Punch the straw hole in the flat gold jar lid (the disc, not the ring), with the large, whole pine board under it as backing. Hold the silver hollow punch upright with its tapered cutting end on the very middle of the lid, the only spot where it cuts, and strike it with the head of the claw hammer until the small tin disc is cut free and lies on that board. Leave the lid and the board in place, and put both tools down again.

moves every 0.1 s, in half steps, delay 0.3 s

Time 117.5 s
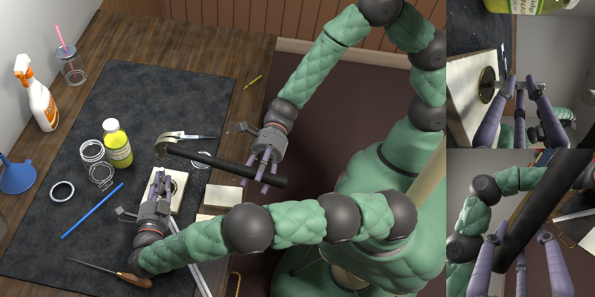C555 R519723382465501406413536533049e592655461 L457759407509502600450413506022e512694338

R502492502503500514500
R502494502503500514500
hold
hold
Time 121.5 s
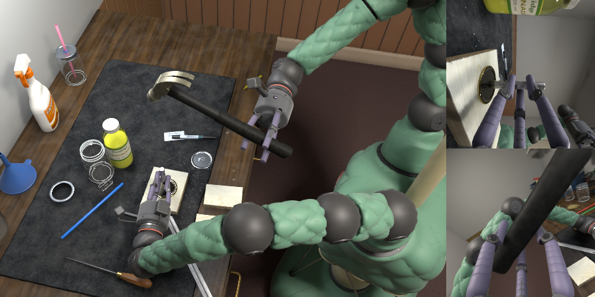C555 R518689385465501406406496534048e612643462 L457759407509502600451413506022e512694339

R484798509465502405500
R487780509468502415500
R493740507474502430500
R508608500489502467500
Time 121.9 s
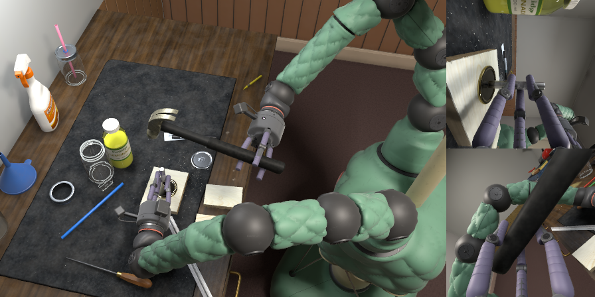C555 R515725386466500406414540531048e589658463 L457759407509502600450414506022e512694338

R531482492498502468500
R547352482509502506460
R551282479519500535460
R542256483524498556490
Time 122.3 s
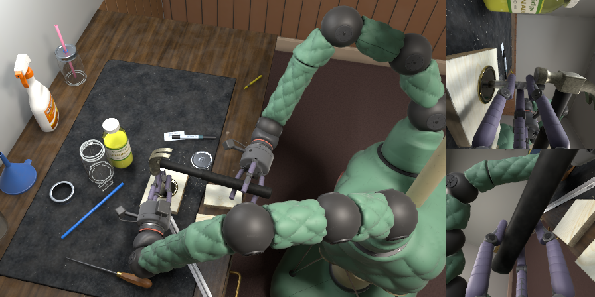C555 R513747388465497406417547530052e575673465 L458759407510501600451413506022e512694338

R514256499526502568490
R502276502526500568490
R500312502521500561500
R500358502516500550500
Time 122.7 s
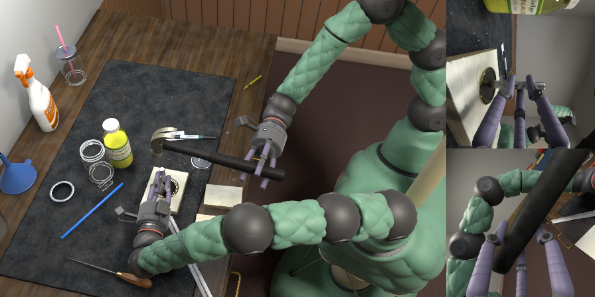C555 R519713385466501406409525533049e599651463 L457759407509502600450413506022e512694338

R499458504504502520500
R491604506488502472500
R484734509472502430500
R482794510463500409500
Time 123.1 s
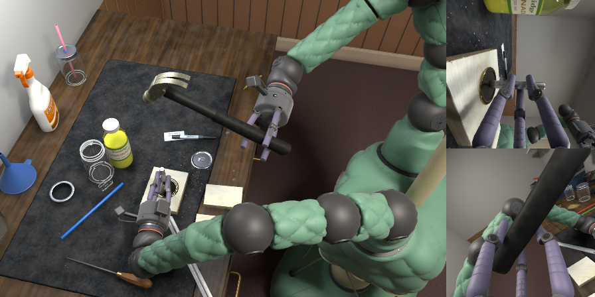C555 R518689385466501406406498534049e612643462 L457759407509502600450413506022e512694339

R486792509463500409500
R489772508469502418500
R499690504481502447500
R520562496495502464500
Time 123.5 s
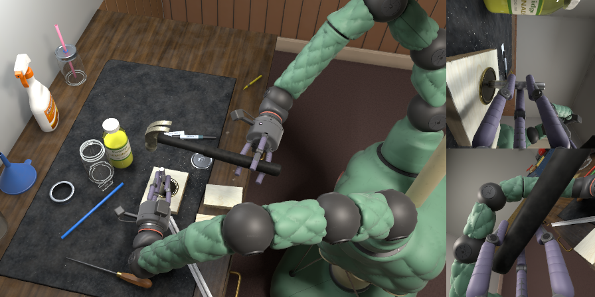C555 R515730386466500406417547530049e586661464 L457759407509502600450414506022e512694338

R533424489508502490460e556420493
R543332481520502520460
R538268484523500544460
R520248496526500560490
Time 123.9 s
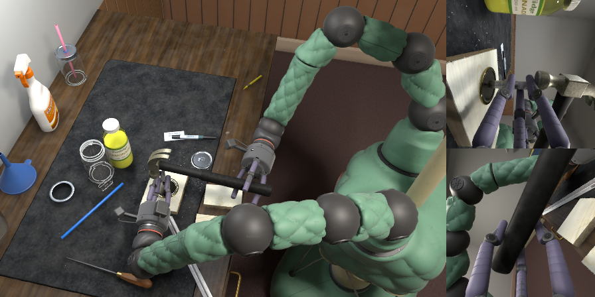C555 R515745387465497406417547530051e577672465 L457759407509501600450413505022e512695338

R508266500526500566490
R500290502523500565490
R500334502517500554500
R500386502513500542500
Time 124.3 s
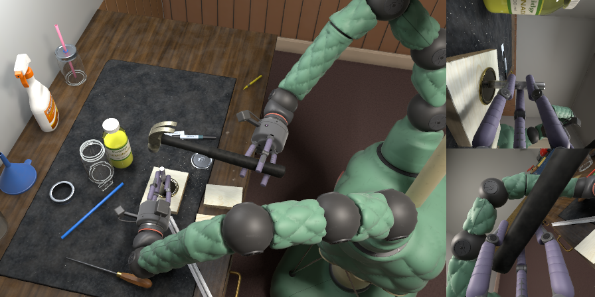C555 R519709385465501406408520534049e601649463 L457759407509502600450413506022e512694339

R495516505498500500500
R487660507480500453500
R483770507467502417500
R484798509463502406500
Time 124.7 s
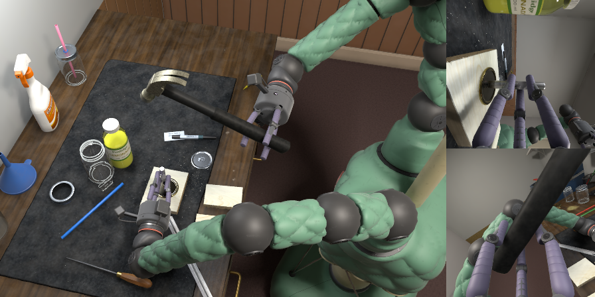C555 R518689385466501406406498534049e611643462 L457759407509502600451413506022e512694339

R487784509466502413500
R491758508470500424500
R504632501487502466500
R519502494502500477500
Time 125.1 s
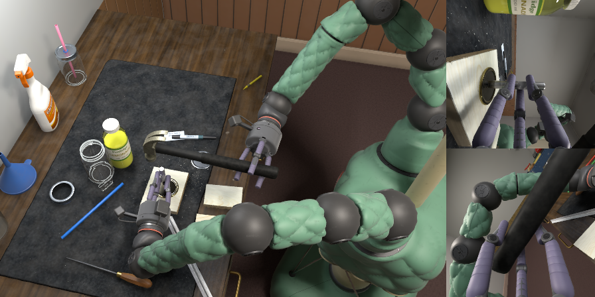C555 R515734386466501406420552530049e583663464 L457759407509502600450414506022e512694339

R532382487520502506460
R540326484524498528460
R533344489517498521460
R521408494508498509490
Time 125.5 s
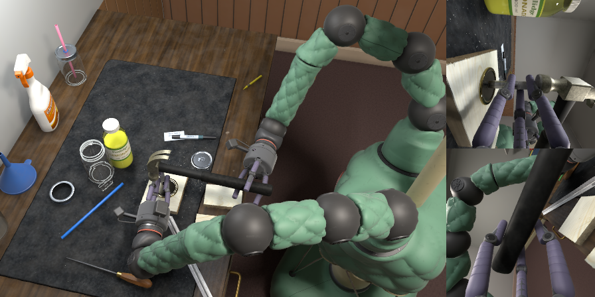C555 R516743386465497407416545530050e579670464 L457759407509501600450414505022e512694338

R510460498503500504490
R502482500500500502490
R502488502499500506500
hold
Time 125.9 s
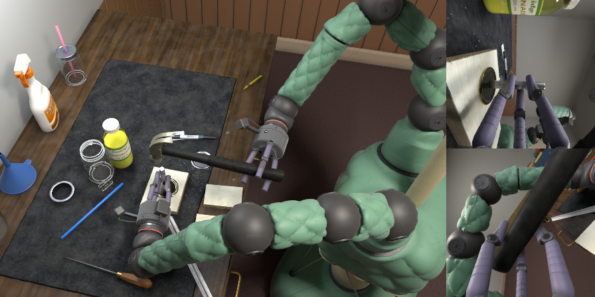C555 R520724385465501406413537533049e592655463 L457759407509502600450413506022e512694339

R502492502
hold
hold
L504492501
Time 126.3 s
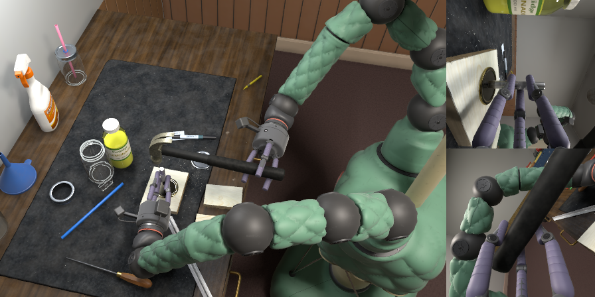C555 R520723385465500406414539532049e593655463 L457759407509502600450413506022e512694338

L504482501
L504472501
L502466502
L502474502
hold
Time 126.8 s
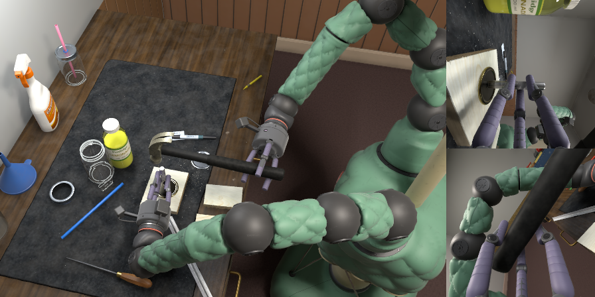C555 R519723385465500406414539532049e593655463 L457757407509503600450413507022e513692338

hold
hold
R504496507501500504500 L504500499
R503498516500500500500 L506506499
